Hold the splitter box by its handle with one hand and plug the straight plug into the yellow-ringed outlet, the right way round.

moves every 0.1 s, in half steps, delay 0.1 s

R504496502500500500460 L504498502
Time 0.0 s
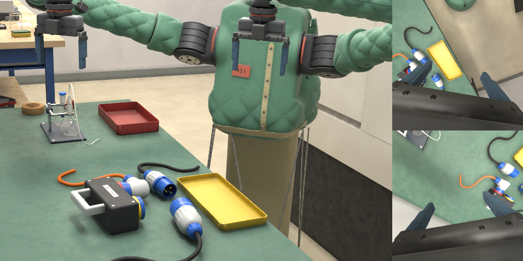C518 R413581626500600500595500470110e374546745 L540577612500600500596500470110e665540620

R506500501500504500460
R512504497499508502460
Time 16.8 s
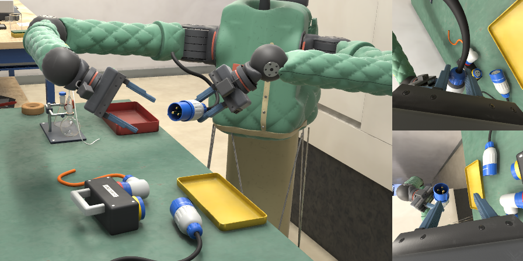C518 R471597573585552499450582471070e389570696 L500601594424565506554567449032e666577611

R461526474488496536500 L497528488477510472500
R461530474488496536460 L497528488477510472500
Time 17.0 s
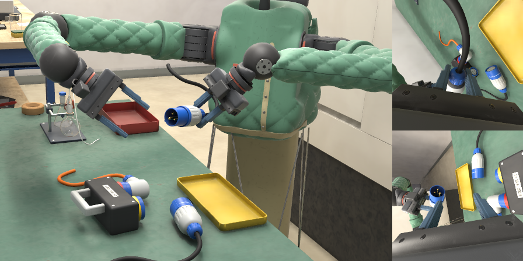C518 R467600570578562497441574468070e390567695 L500604592431572503558557442032e662574610

R460538473489496534500 L499528488477510474500e452470489
R460546471489496534500 L498528486475510473500
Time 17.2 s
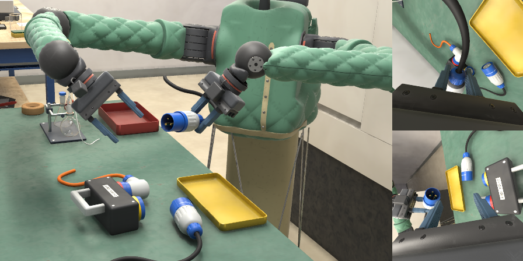C518 R463604567570571495432564463070e392564693 L499608591439579499561546436032e658571609

R460552473489498534500 L499526484476510471500
R460554473489498534500e527492469 L498526486477510472500
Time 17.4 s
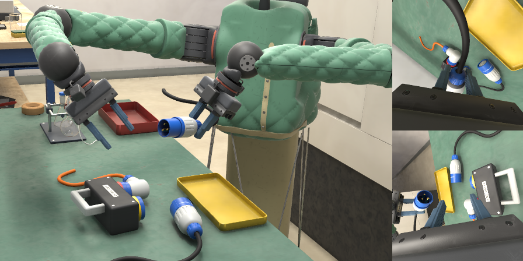C518 R458609563561579493426553460045e394562691 L499611589447585494562534429032e654566608

R460554473488496536500 L498524486477510472500
R460550473489496534500 L500524487477508474500
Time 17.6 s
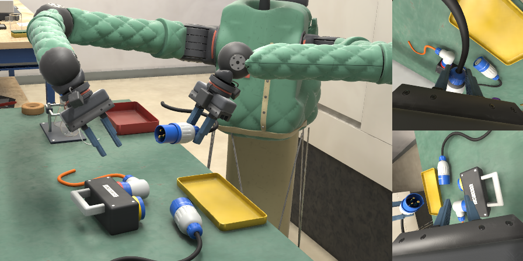C518 R453615560550586490420542457030e396561690 L498615587456589489562521425032e648563607

R458552472489498534500 L498524486477510474500
R460552473487498534500 L498526486477510472500
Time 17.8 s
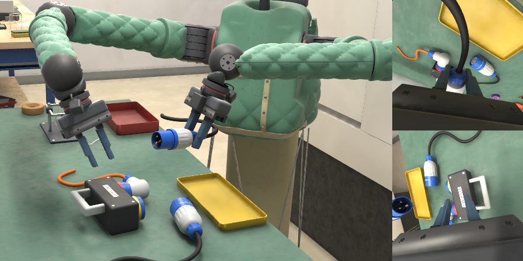C518 R449621557539591487416530454030e397559688 L498618585465592483561509421032e643560607

R464548473488496532500 L498528486477508472500
R471538478492498527500 L495530487477508474500e438482496
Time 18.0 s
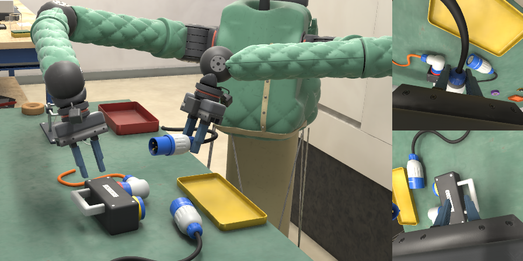C518 R444627554528594483414517452030e399559687 L498621583474594476558496419032e638557606

R479528484493498521500 L495534487478510475500e434486496
R490512493494498513500 L495530491483508479500
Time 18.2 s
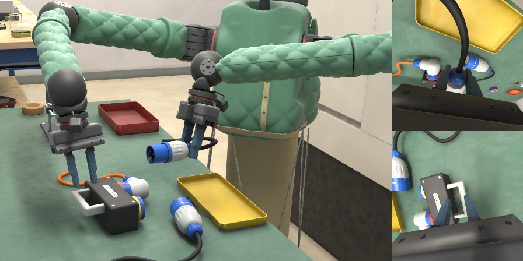C518 R440632551519596480413507451030e401558685 L497625581483594469555483418032e632554606

R498502499498500505500 L495522496487506485500
L499510497491504491500
